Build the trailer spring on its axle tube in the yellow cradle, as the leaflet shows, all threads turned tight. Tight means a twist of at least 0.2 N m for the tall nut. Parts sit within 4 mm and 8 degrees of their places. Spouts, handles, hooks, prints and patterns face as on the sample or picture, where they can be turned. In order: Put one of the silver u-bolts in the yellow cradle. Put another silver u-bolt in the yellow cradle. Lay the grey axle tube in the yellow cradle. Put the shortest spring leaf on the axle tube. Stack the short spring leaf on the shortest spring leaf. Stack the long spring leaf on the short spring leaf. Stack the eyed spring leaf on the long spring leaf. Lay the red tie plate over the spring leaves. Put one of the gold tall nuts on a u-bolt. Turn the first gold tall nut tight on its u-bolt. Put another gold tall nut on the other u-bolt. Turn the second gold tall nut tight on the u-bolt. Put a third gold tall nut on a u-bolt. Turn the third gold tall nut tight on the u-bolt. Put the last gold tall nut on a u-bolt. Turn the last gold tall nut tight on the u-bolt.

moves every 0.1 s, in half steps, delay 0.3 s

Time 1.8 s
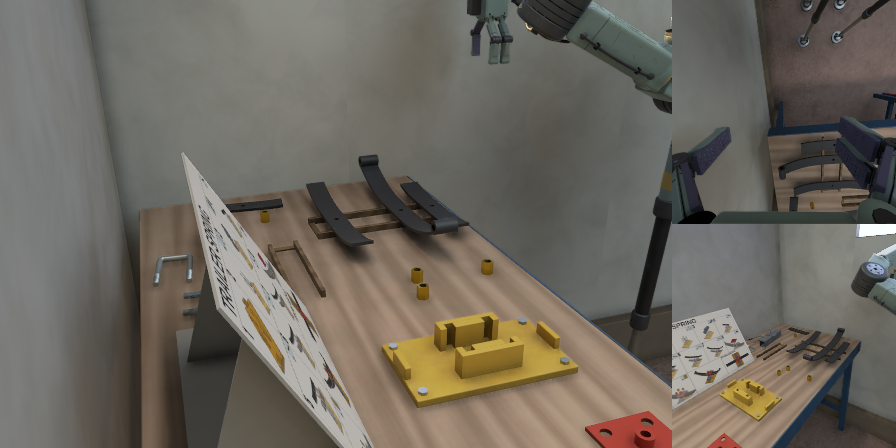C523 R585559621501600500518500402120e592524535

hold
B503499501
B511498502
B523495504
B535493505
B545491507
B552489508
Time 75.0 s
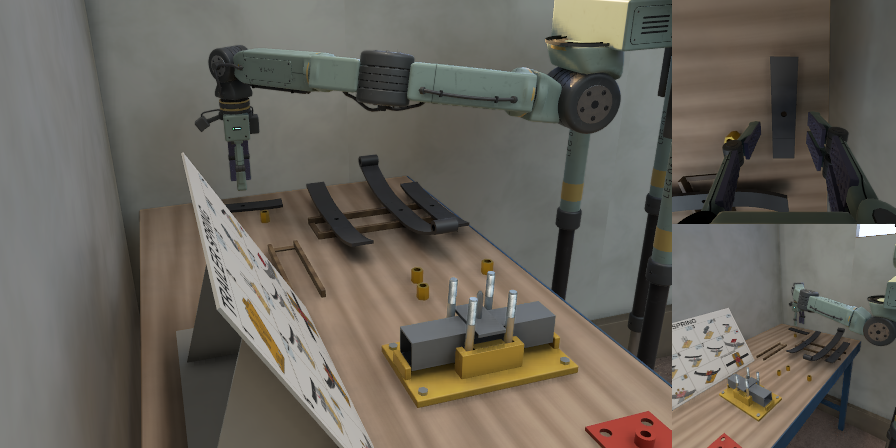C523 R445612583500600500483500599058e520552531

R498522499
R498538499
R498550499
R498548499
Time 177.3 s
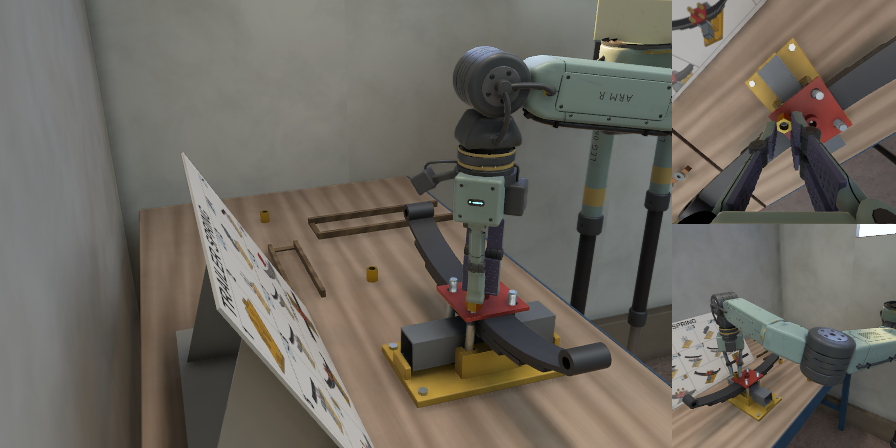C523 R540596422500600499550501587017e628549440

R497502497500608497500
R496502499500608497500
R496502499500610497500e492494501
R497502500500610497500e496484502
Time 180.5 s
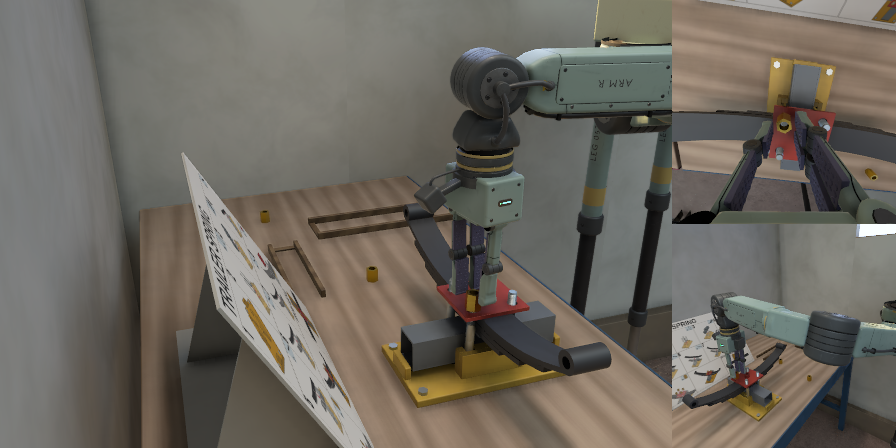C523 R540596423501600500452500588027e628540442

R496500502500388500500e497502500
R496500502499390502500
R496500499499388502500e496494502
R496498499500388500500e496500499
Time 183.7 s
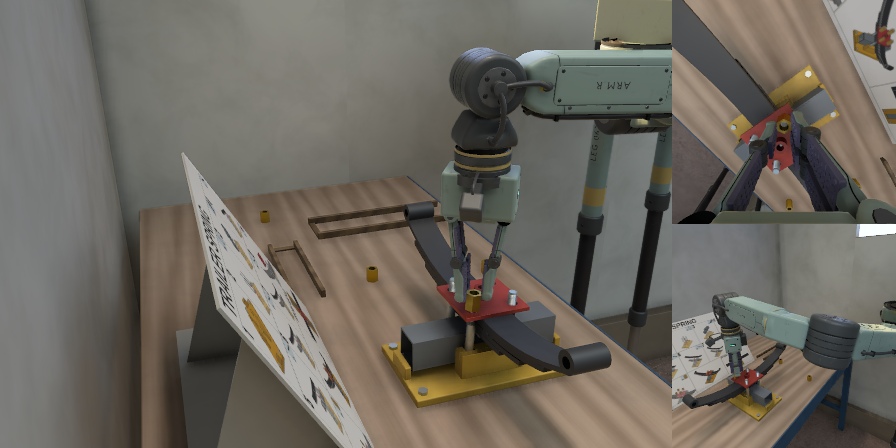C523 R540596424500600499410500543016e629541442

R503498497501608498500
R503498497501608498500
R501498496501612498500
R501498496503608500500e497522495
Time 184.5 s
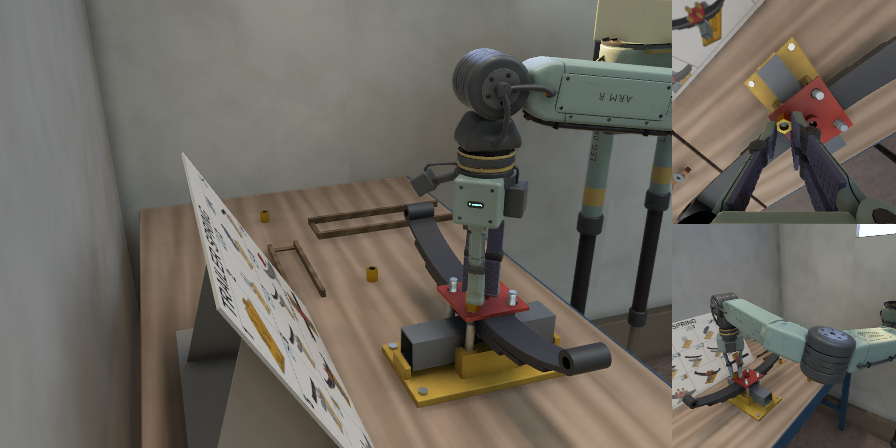C523 R540596422500600500550500587016e628548440

R497498500501610498500
R497498500500608497500
R497498500500608497500
R496498502501610498500e494494501
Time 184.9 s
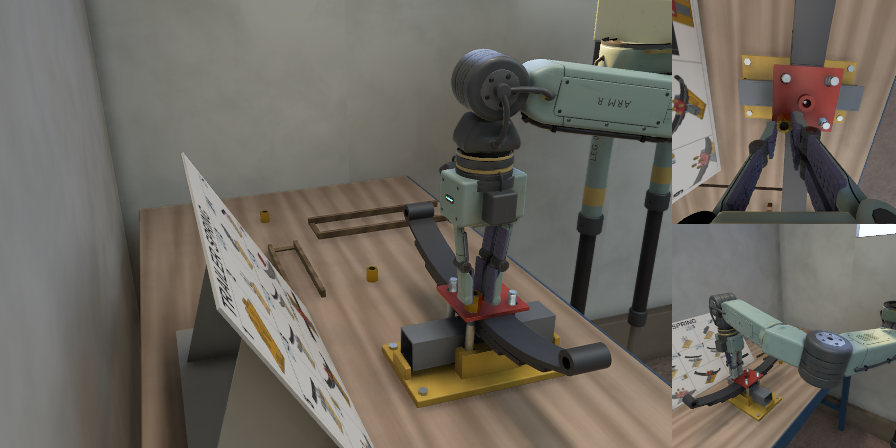C523 R540596422500600500595500532016e627551440

R497498503501608498500e497482503
R497498503501594498500
R499498502501578498500
R499498502500550500500
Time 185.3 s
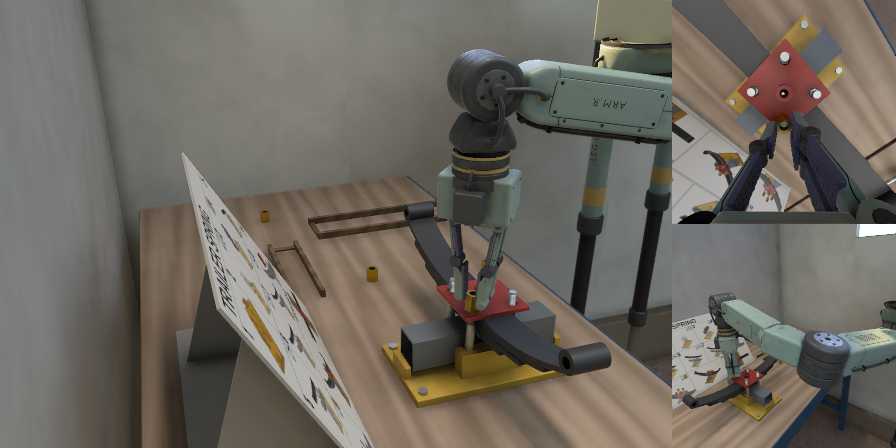C523 R539596422500600500583500444016e626552440

R502498501500520500510
hold
R500498500
hold
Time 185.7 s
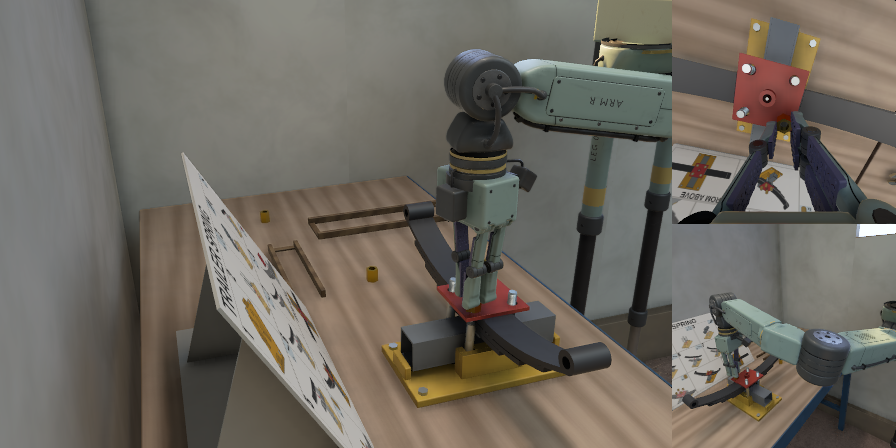C523 R538596422501600499548499412017e626551440

R500500500500494500500
R501500498500454500500
R503500497502412501500
R503500497502394501500
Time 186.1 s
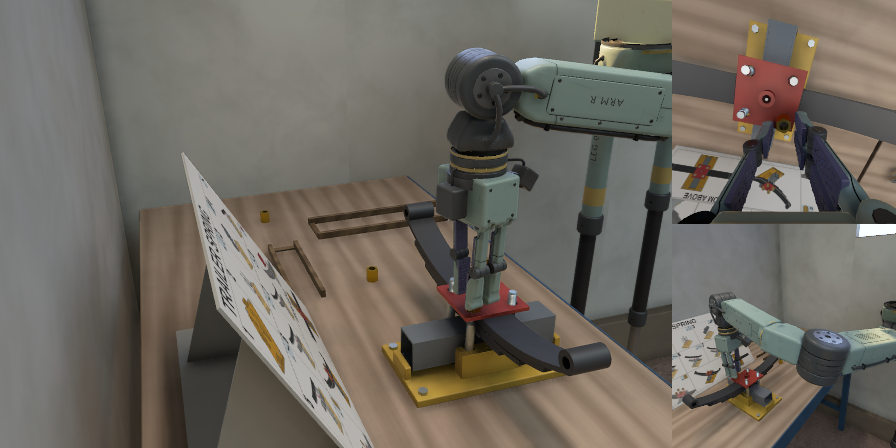C523 R538596422501600500548499412027e626551440

R504500498500390500500
R506500499500388500500
R506500499499390502500
R506500499500388500500
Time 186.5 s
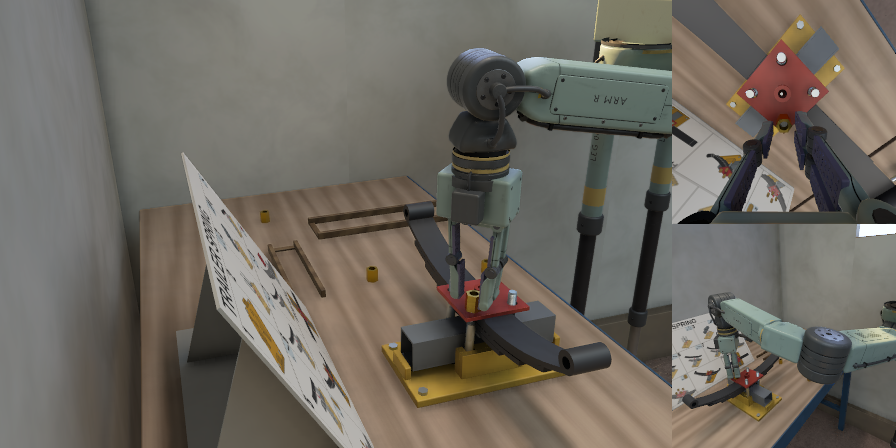C523 R539596422501600500591500458027e626549440

R504500501500388500500
R503500503500388500500
R502500504500390500500
R502500504499388502500
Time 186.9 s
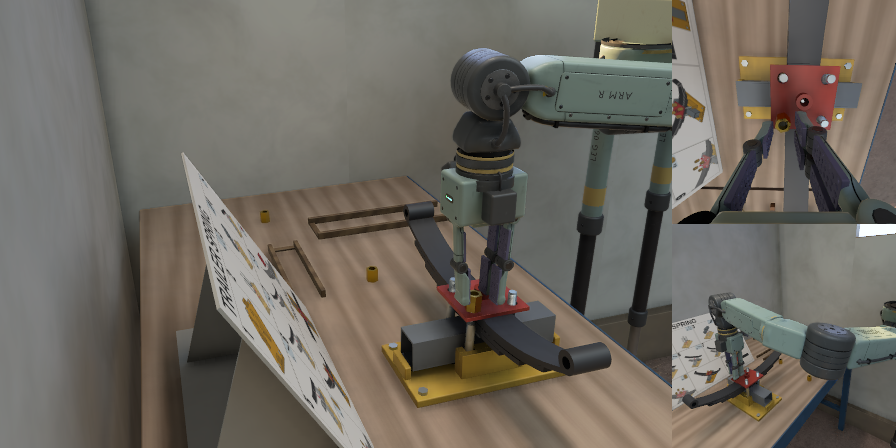C523 R540596422501600500596499529027e627546441

R502500504499388502500
R502500504500388500500
R502500504500388500500
R499500504500388503500
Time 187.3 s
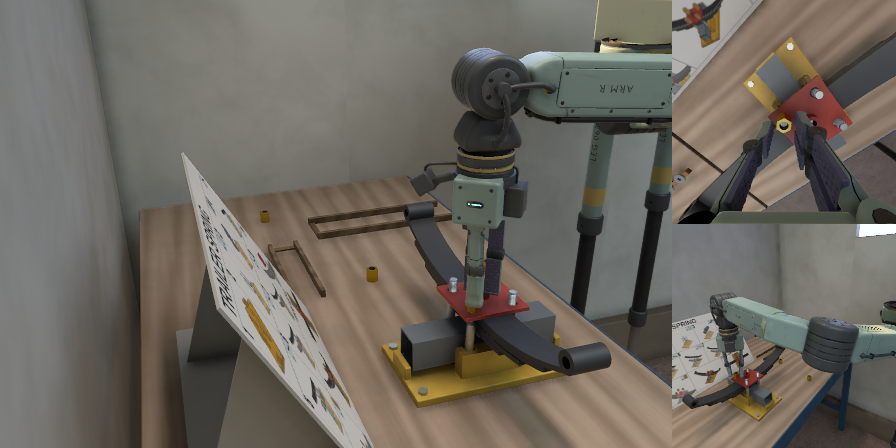C523 R540596422501600500532500595027e628543442

R499500504499388502500
R496498505500388500500
R496500505500388500500
R496500502502386501500e498502499
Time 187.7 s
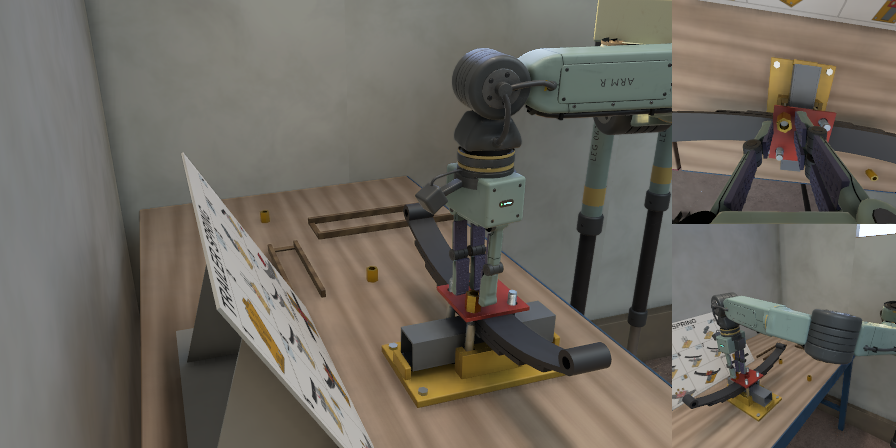C523 R541596423500600500451500587027e629539443

R496500502500386500500e498510496
R496500499500386500500
R496500499499390502500e497496500
R496500499499390502500e497506497
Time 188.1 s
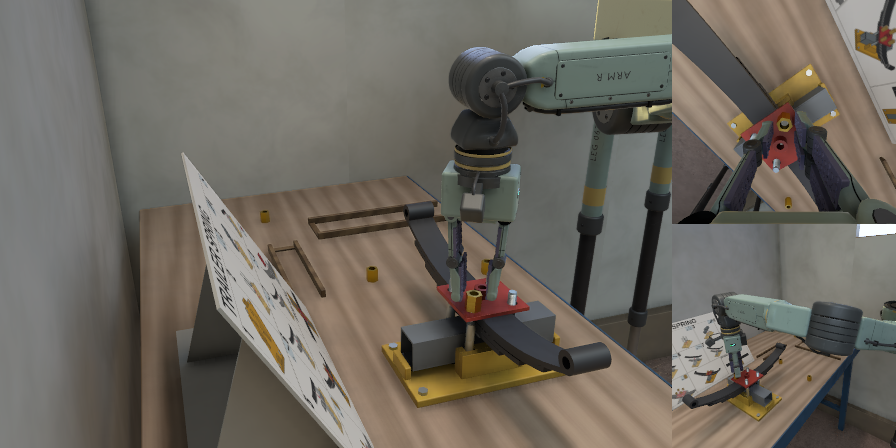C523 R540596424501600500402500522027e628535444

R494500498500392500500
R497500497500412500500
R498500499500436500483
R500500500500466500500
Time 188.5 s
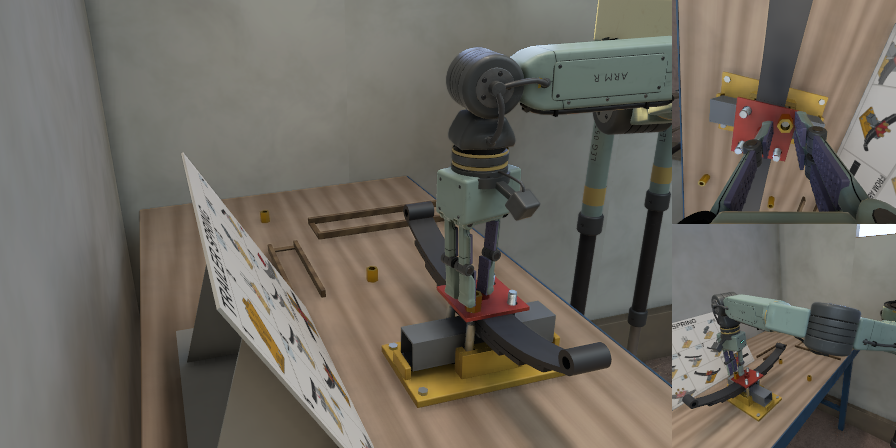C523 R539596424501600500418500443027e627536444

R500500500500488500500
hold
hold
hold
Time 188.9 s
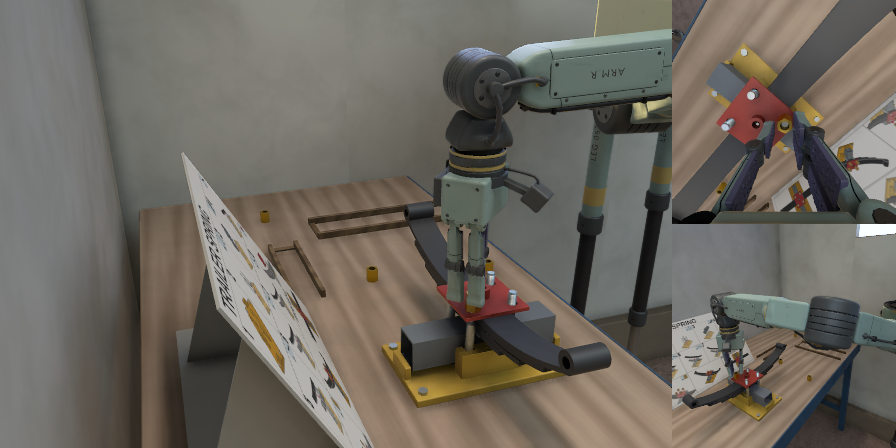C523 R538596424501600500447500415020e626533445

hold
hold
hold
hold
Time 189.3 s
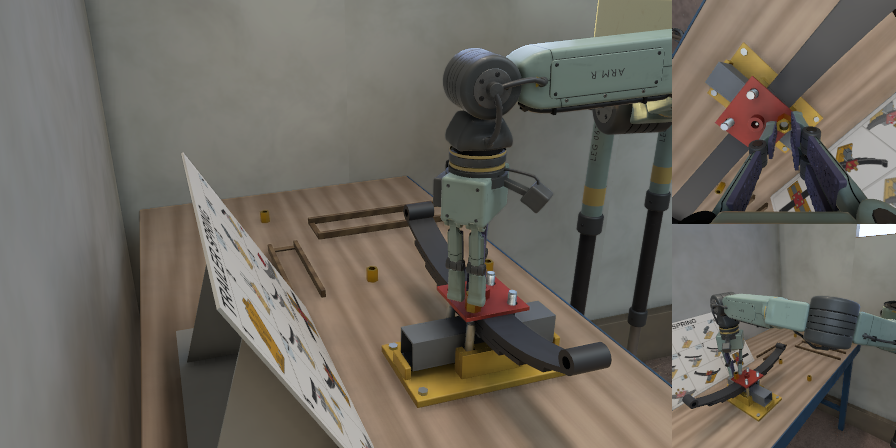C523 R538596423501600500447500415017e626533445

R503500503500546500500
R503500503500592500500
R505500504501608498500
R506500502501610498500
R506500502501608498500
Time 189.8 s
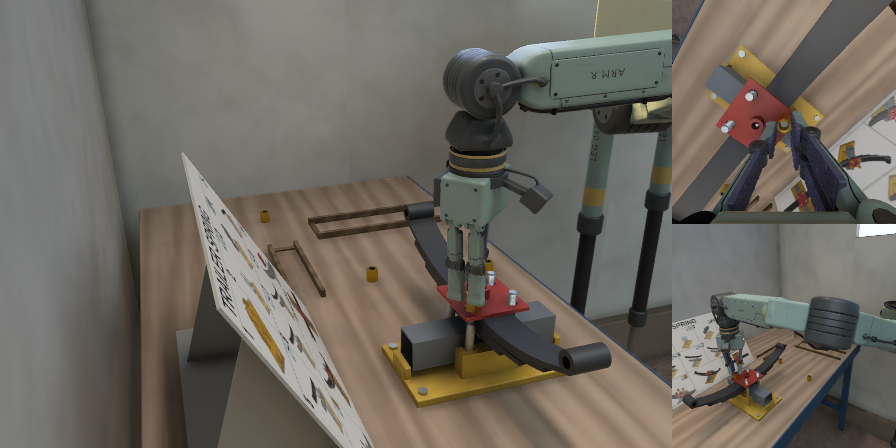C523 R538596424501600500436500423017e626534444

R504500501501608498500
R506500499501610498500
R506500499501608498500
R504500498501608498500
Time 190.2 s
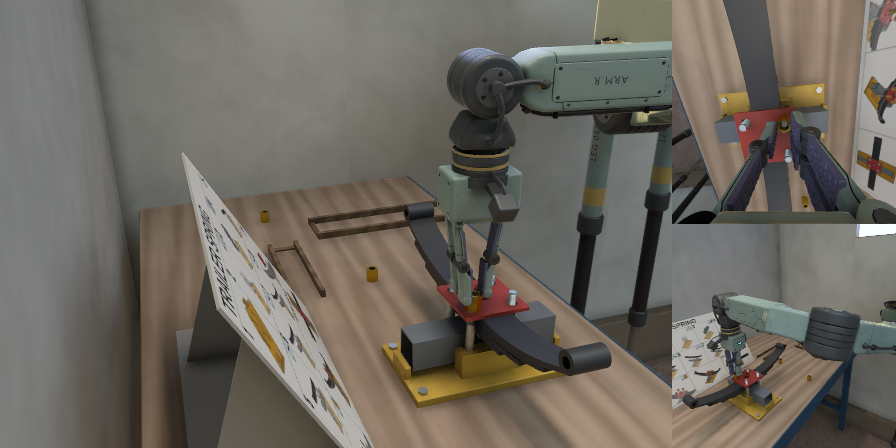C523 R539596424500600499400500494017e628538443

R504500498501610498500
R503500497501608498500
R503500497501610498500
R503500497501610498500
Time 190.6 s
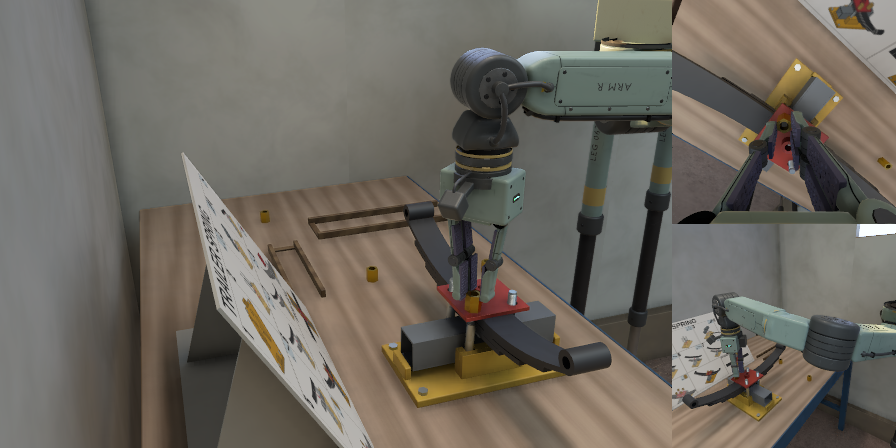C523 R540596424500600499428501569017e629542442

R501500496501604498500
R501500496503582500500
R501500498503554500500
R501500498501538498500
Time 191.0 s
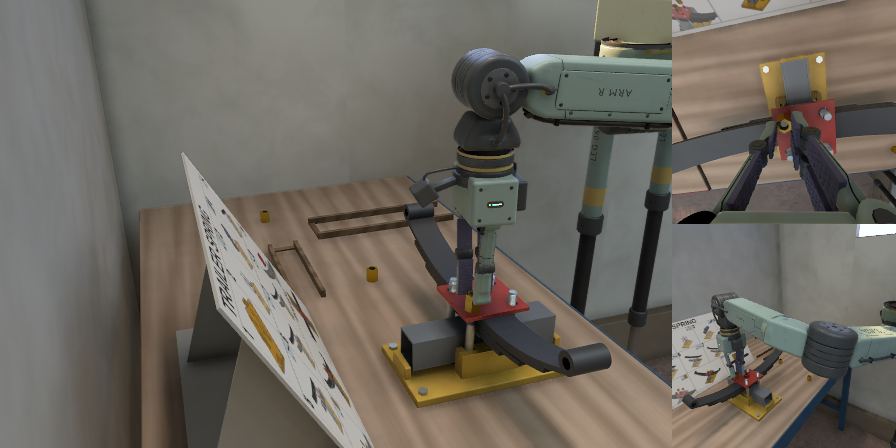C523 R540596423501600499490501599017e629545441

R501500498501536498500e497512497
R503500500501536498500
R503500500501538498500
R503500500501538498500
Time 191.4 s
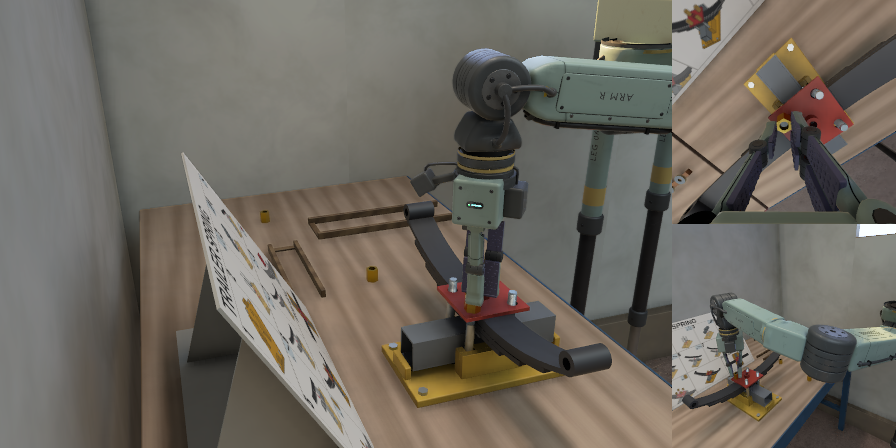C523 R540596422500600500546500589017e628547440

R500500500500492500500
hold
hold
hold
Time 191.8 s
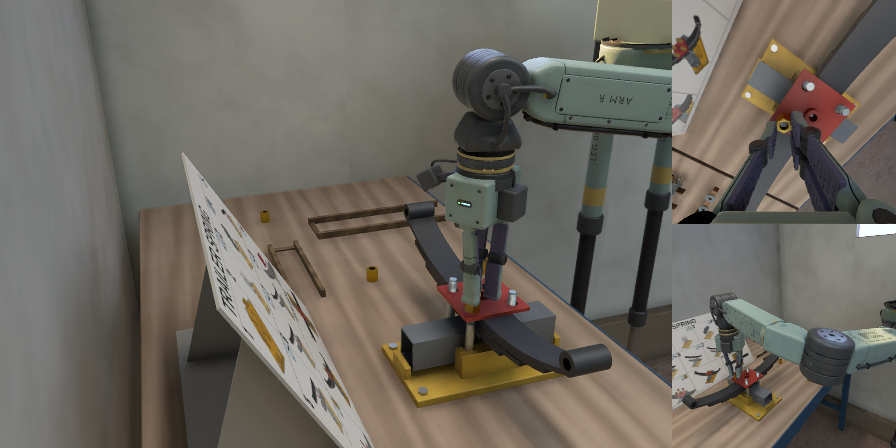C523 R540596422500600500568500573017e628549440

hold
R500496500500510500500
R500494500500522500500
R500494500500530500500
R500494500500532500500
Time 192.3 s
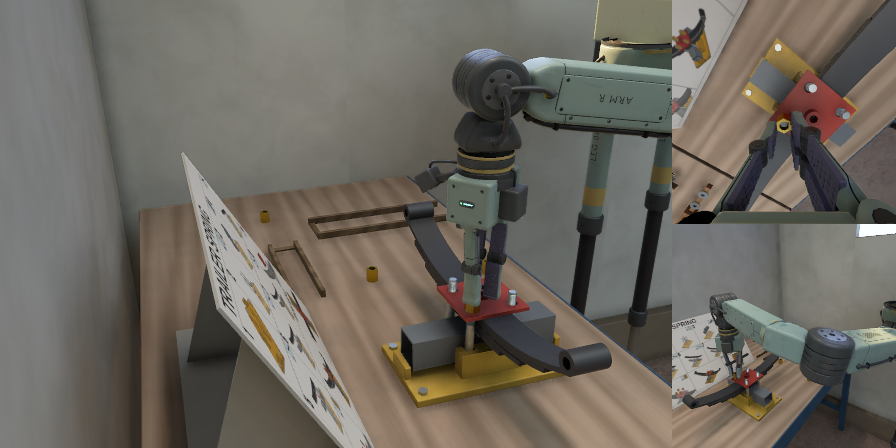C523 R540596422500600500561500579017e628549440

R500494500500532500500
R500494500500532500500
R500494500500532500500
R501494498500532500500
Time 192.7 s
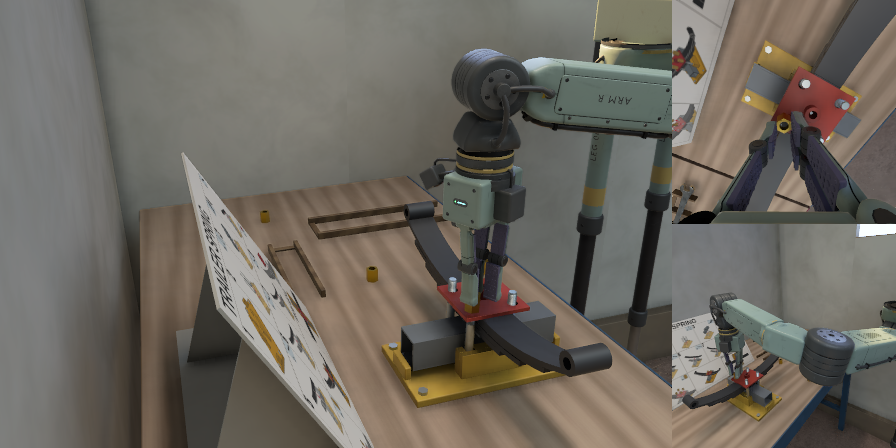C523 R540596422500600499575500566017e628549440

R501494498500532500500
R501494498500532500500
R500494500500532500500
R500494500500532500500
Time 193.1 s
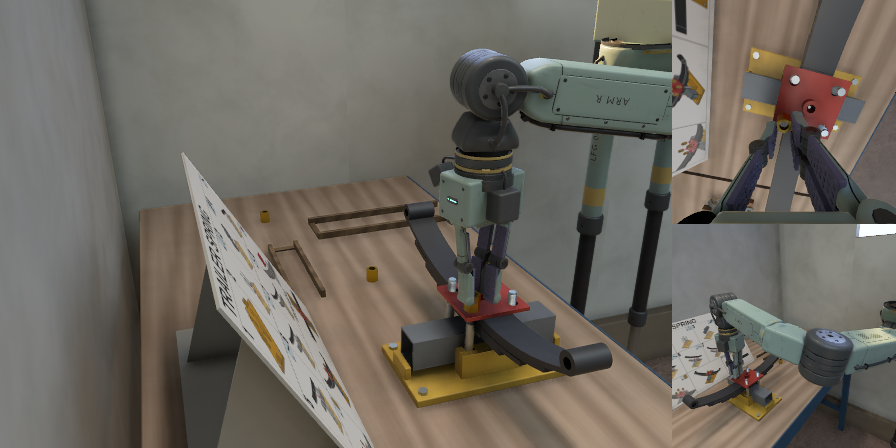C523 R539596422500600499589500546017e627550440

R500494500500532500500
R501494498500532500500
R503494500502532501500
R502494501502532501500
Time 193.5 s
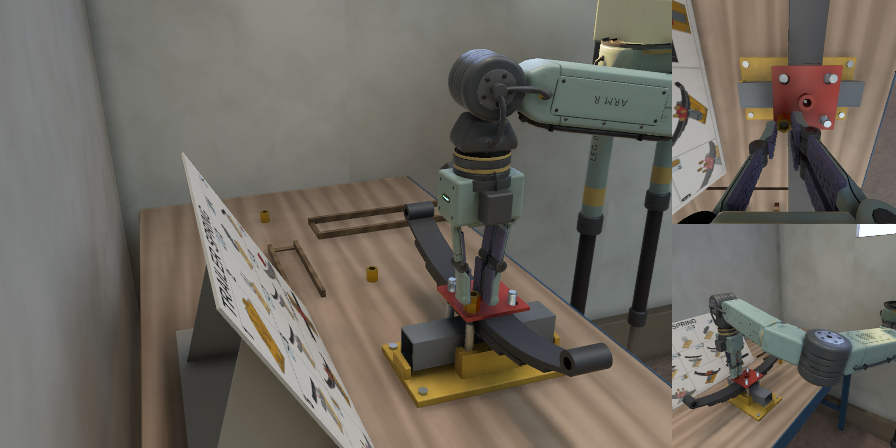C523 R539596422500600499597500524017e627550440

R502494501500532500500
R500494500500532500500
R500494500500532500500
R502494501500534500500
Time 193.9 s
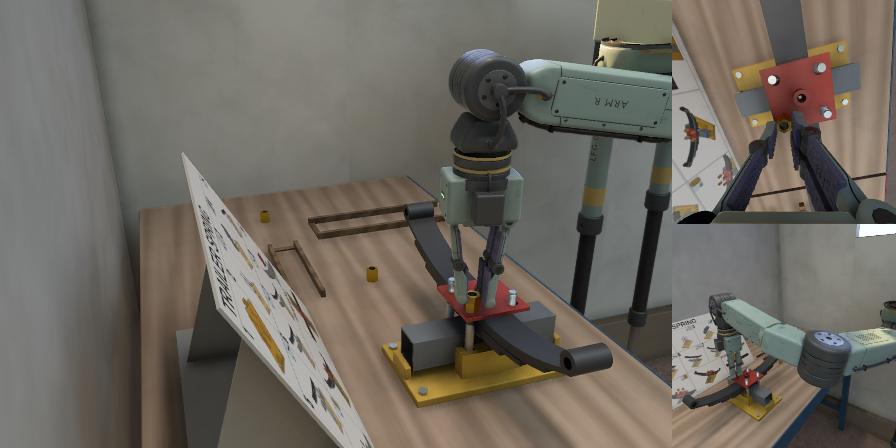C523 R539596422500600500600500500017e627551440

R502494501500532500500
R502494501500532500500
R502494501500532500500
R502494501500532500500
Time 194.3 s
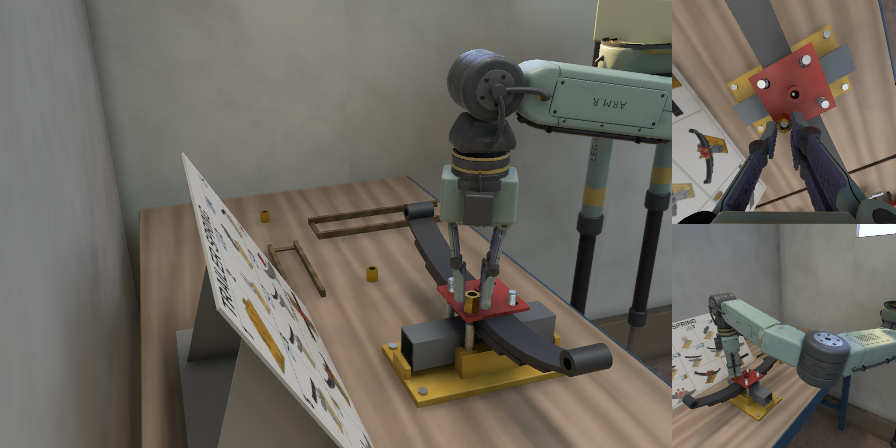C523 R539596422500600499597500476017e626551440

R502494501500532500500
R502494501500534500500
R502494501500534500500
R502494501500532500500
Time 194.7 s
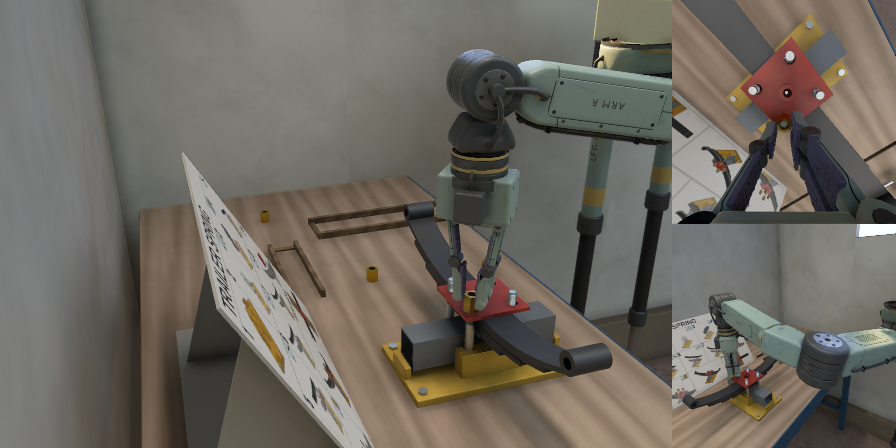C523 R538596422500600499589500454017e626552440

R502494501501532498500
R502494501501534498500
R502494501500532500500
R502494501498532499500
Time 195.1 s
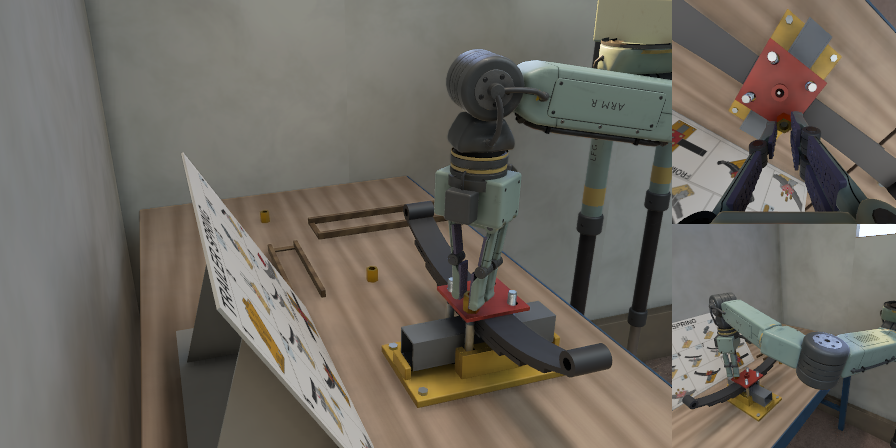C523 R538596422499600499576500435017e626552440

R502494501500534500500
R502494501500532500500
R503494503498520499500
hold
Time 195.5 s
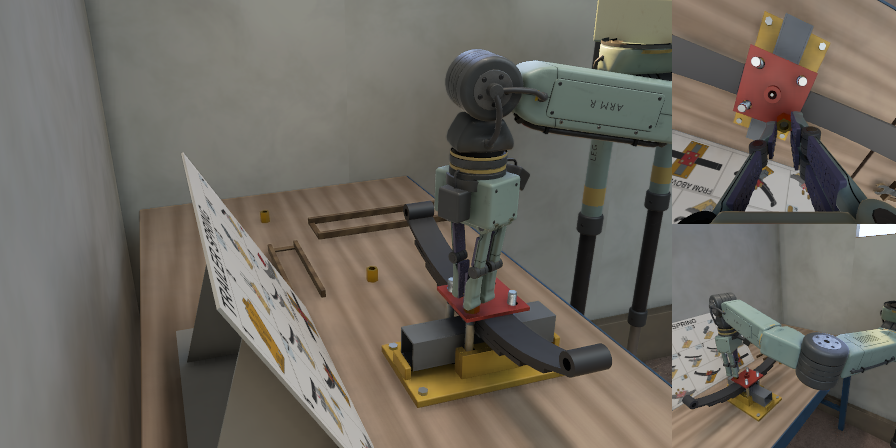C523 R538596422500600499558500419017e625553440

R503494500501502498500
hold
hold
R502498501500500500500
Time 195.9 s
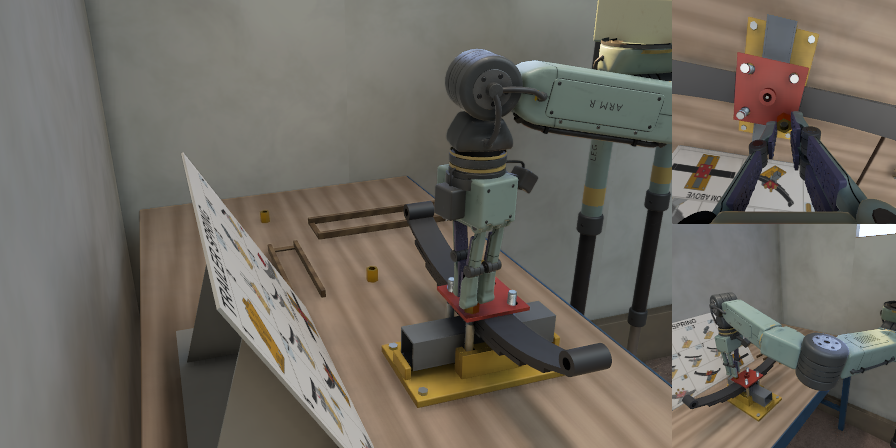C523 R538596422499600499545500411017e626553440

hold
hold
hold
R500500500
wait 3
R502500501500500500510
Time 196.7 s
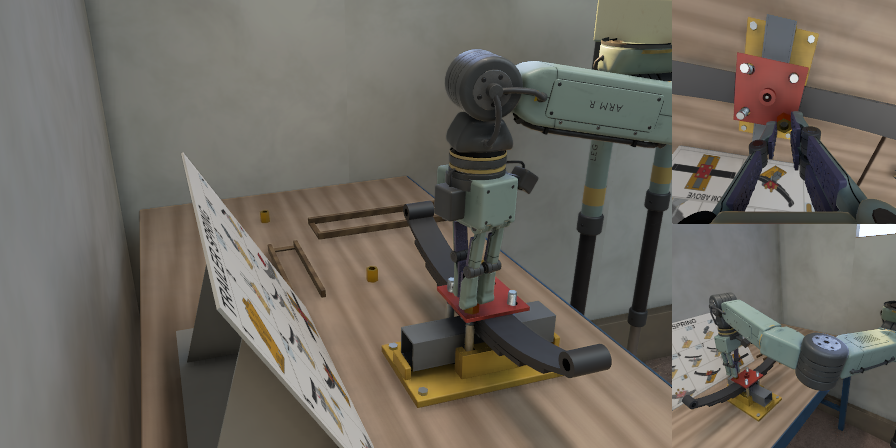C523 R538597422499600500545500411017e625553440

hold
hold
hold
hold
R501496498500474500500
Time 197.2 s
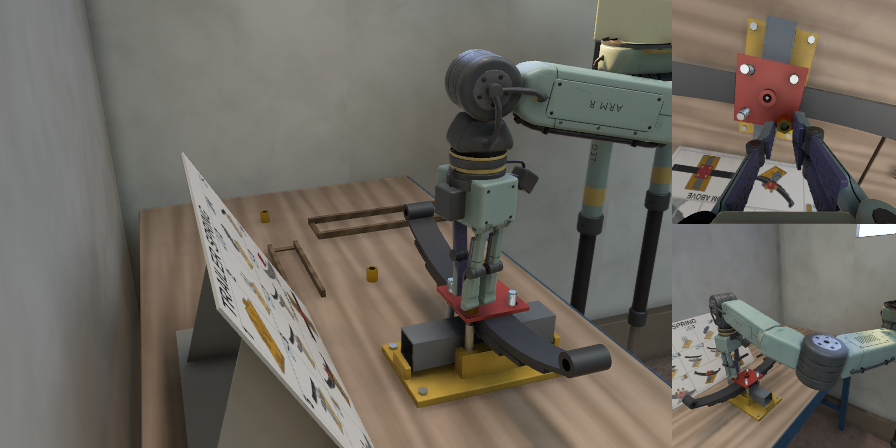C523 R538596422499600500545500411025e625553440

R504494498500432500500
R504496498500406500500
R504500498502396501500
R504500498502398501500
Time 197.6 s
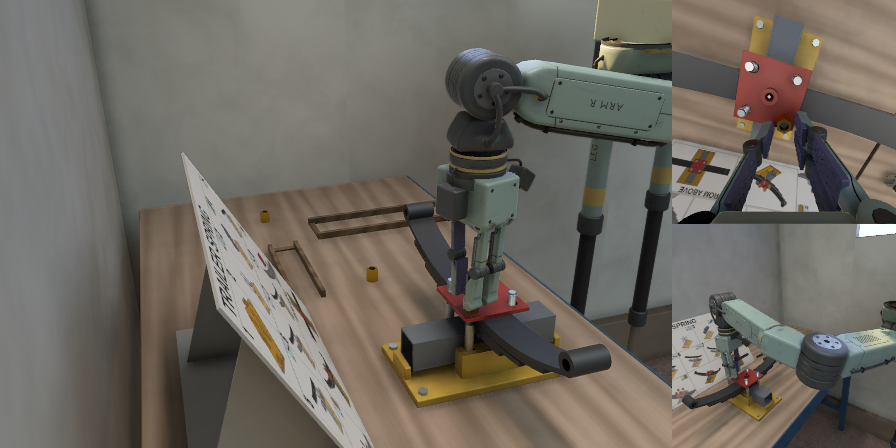C523 R538596422500600499557500418027e625553440

R504500498502398501500
R504500498500398500500
R504500501500398500500
R504500501502398501500
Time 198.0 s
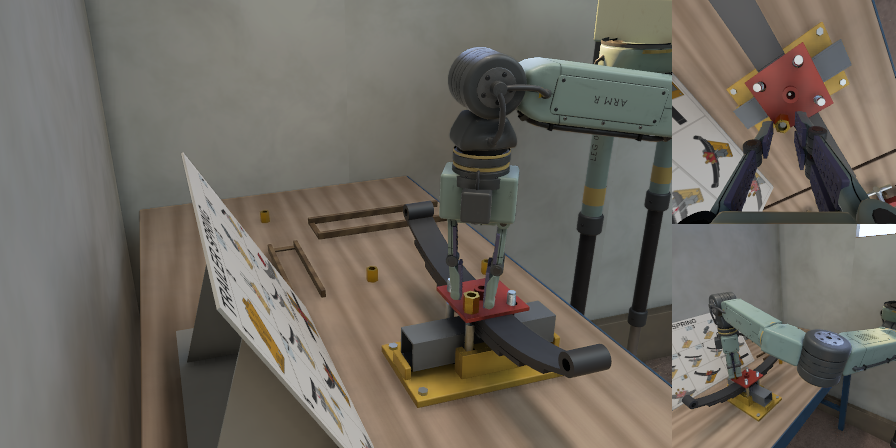C523 R539596422500600500598500481027e626551440

R504500501500400503500
R503500503499410502500
R502500504500428500500
R502500501502454501500
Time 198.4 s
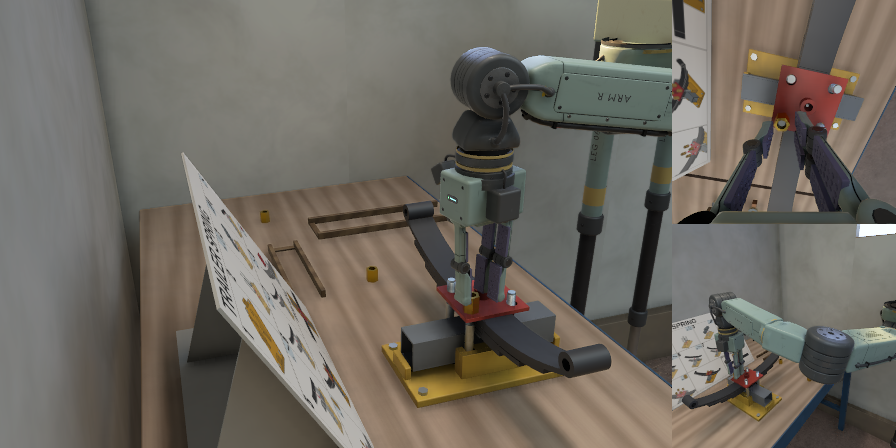C523 R540596422500600500584500554027e627549440

hold
R500498500500496500500
hold
hold
